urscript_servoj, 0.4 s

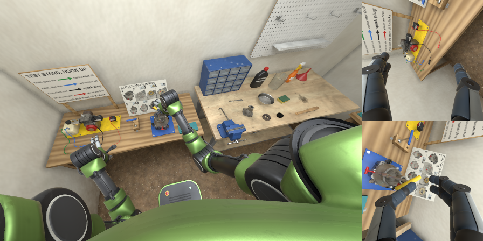R joints -23 18 103 4 -107 -12, 623 43 1195, 65 48 -59, 47 35 81, 26, tips 0 -22 145, 12 21 146, -12 21 146. L joints 26 -15 134 0 -109 0, 425 385 1148, 69 33 -65, -58 -28 -76, 126, tips 0 75 145, 12 -74 147, -12 -74 147. Torso joints 842. Base. Head -12 58. Camera 100 -14 1834, 52 -11 -85, -21 -98 0
servoj([-0.3964, 0.3155, 1.7961, 0.0632, -1.8700, -0.2172]) # right
rq_move(202) # right
set_thumb([0.000, -0.022, 0.145]) # right
set_index([0.012, 0.021, 0.146]) # right
set_middle([-0.012, 0.021, 0.146]) # right
servoj([0.4466, -0.2640, 2.3435, 0.0019, -1.9078, 0.0001]) # left
rq_move(0) # left
set_thumb([0.000, 0.075, 0.145]) # left
set_index([0.012, -0.074, 0.147]) # left
set_middle([-0.012, -0.074, 0.147]) # left
set_torso([0.842])
set_base([0.000, 0.000, 0.0000])
set_head([-0.2081, 1.0136])

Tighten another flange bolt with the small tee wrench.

servoj([-0.1827, 0.5952, 1.3474, 0.2610, -1.9030, -1.4037]) # right
rq_move(203) # right
set_base([0.000, 0.000, -0.0002])
